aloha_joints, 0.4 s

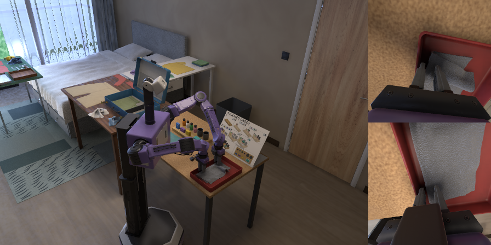R joints 107 -13 55 87 -50 -64 48, 378 121 859, 0 0 -100, 84 -54 0, 24. L joints 116 47 37 109 -65 -63 -55, 464 255 859, 0 0 -100, 84 -54 0, 24. Torso joints 775. Base. Camera 714 -1452 2207, -25 82 -51, 96 29 1
[2.027, 0.826, 0.649, 1.903, -1.138, -1.102, -0.956, 0.26, 1.860, -0.230, 0.967, 1.516, -0.877, -1.114, 0.833, 0.26, 0.775, 0.000, 0.000, 0.000]

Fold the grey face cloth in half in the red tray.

[2.112, 0.876, 0.665, 1.951, -1.072, -1.200, -0.943, 0.26, 1.932, -0.203, 1.020, 1.558, -0.814, -1.167, 0.846, 0.26, 0.775, 0.000, 0.000, 0.000]
